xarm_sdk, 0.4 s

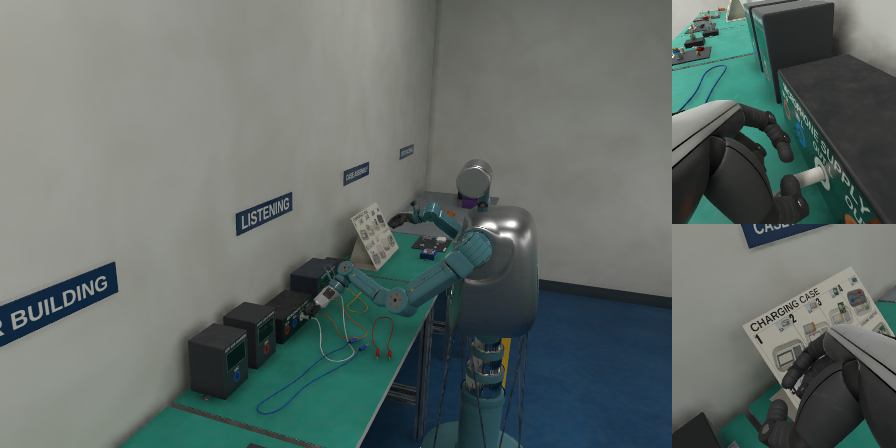R 522 -382 1086, 72 42 -55, 50 -87 0, 7, tips 18 31 106, 18 63 108, 6 44 74. L 643 246 878, 55 2 -84, 5 -100 1, 6, tips 18 -32 106, 25 -61 109, 6 -45 62. Base. Camera -94 1818 1710, 36 -90 -26, -93 -38 1
right.set_servo_cartesian([521.8, -382.5, 1085.8, -179.7, -56.9, 29.7])
right.set_gripper_position(65)
right.move_thumb(17.9, 30.9, 106.0)
right.move_index(18.0, 62.9, 107.5)
right.move_middle(6.2, 43.5, 74.3)
left.set_servo_cartesian([643.1, 246.4, 877.8, 179.4, -33.3, 3.1])
left.set_gripper_position(56)
left.move_thumb(18.2, -31.6, 106.1)
left.move_index(24.9, -60.5, 109.1)
left.move_middle(6.4, -45.3, 62.5)
base.move(0.0, 0.0, 0.0)

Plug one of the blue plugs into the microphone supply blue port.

right.set_servo_cartesian([521.3, -382.5, 1085.7, -179.7, -56.9, 29.8])
right.set_gripper_position(68)
right.move_thumb(18.2, 30.5, 106.6)
right.move_index(18.0, 63.0, 107.6)
right.move_middle(5.4, 43.8, 74.1)
left.set_servo_cartesian([585.8, 273.2, 919.7, 169.0, -35.0, -11.0])
left.set_gripper_position(71)
left.move_thumb(18.3, -30.4, 106.2)
left.move_index(18.9, -63.0, 108.1)
left.move_middle(6.4, -44.3, 72.4)
base.move(0.1, 0.1, 0.0)
